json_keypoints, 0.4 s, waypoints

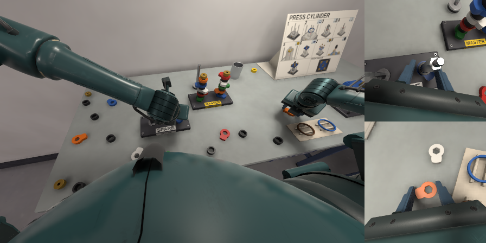R 364 -572 17, 29 -49 -82, -86 -51 0, 50. L 417 -52 50, 54 -21 -81, -35 -94 1, 46. Base. Head -11 53. Camera 102 -15 425, 58 -12 -80, -20 -98 0
{"right": {"points": [329.3, -512.3, 115.6, 394.4, -554.0, 17.3, 334.0, -589.3, 17.3]}, "left": {"points": [352.0, -27.4, 147.6, 405.9, -83.1, 50.2, 428.8, -21.2, 49.8]}, "base": [0.0, 0.0, 0.000], "head": [-0.199, 0.932]}

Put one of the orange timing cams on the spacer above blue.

{"right": {"points": [328.3, -504.1, 125.1, 389.9, -546.9, 26.8, 338.8, -578.3, 26.7]}, "left": {"points": [351.6, -28.4, 161.6, 406.2, -83.4, 64.2, 428.3, -21.3, 63.8]}, "base": [-0.2, -0.1, 0.000], "head": [-0.201, 0.929]}
